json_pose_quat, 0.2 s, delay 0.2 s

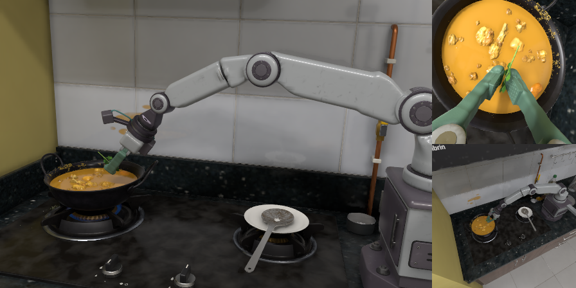R 701 -93 1062, 63 -7 -78, 10 -98 17, 3. Camera 271 777 1373, 19 -95 -25, -98 -21 4
{"arm": {"position": [0.701, -0.093, 1.062], "rotation": [0.063, 0.940, 0.073, 0.328], "gripper": 0.003}}

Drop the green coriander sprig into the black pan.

{"arm": {"position": [0.702, -0.093, 1.060], "rotation": [0.063, 0.939, 0.067, 0.332], "gripper": 0.047}}
